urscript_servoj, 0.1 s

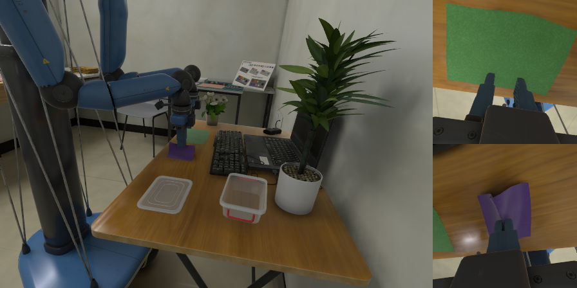R joints -44 9 92 4 -97 41, 376 96 798, 0 11 -99, 6 -99 -11, 2. L joints 22 -14 117 0 -104 -17, 327 314 802, 0 0 -100, 8 -100 0, 30. Torso joints 684. Base. Camera 652 -623 1116, -18 91 -38, 97 23 9
servoj([-0.7717, 0.1607, 1.6025, 0.0770, -1.6889, 0.7207]) # right
rq_move(250) # right
servoj([0.3798, -0.2422, 2.0490, 0.0018, -1.8101, -0.2978]) # left
rq_move(174) # left
set_torso([0.684])
set_base([0.000, 0.000, 0.0000])

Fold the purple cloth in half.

servoj([-0.7408, 0.1426, 1.7077, 0.1453, -1.7261, 0.7303]) # right
rq_move(247) # right
servoj([0.3799, -0.2414, 2.0476, 0.0017, -1.8097, -0.2980]) # left
set_base([0.000, 0.000, -0.0004])
